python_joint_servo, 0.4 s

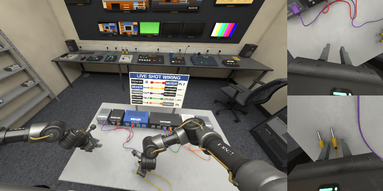R joints 57 -2 -116 97 -58 -39 113, 284 32 16, 5 16 -98, 95 -32 0, 35. L joints 56 70 -96 126 -37 -31 85, 366 331 131, 28 -25 -93, -64 -76 1, 32. Torso joints 917. Base. Camera 133 7 799, 74 7 -67, 9 -100 0
right.servo_j([1.003, -0.038, -2.031, 1.696, -1.015, -0.689, 1.965])
right.gripper.move(0.035)
left.servo_j([0.972, 1.224, -1.683, 2.198, -0.652, -0.549, 1.489])
left.gripper.move(0.032)
torso.move(0.917)
base.move(0.000, 0.000, 0.000)

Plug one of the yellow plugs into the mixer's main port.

right.servo_j([1.000, -0.038, -2.032, 1.695, -1.012, -0.691, 1.963])
right.gripper.move(0.000)
left.servo_j([0.973, 1.224, -1.683, 2.200, -0.653, -0.550, 1.491])
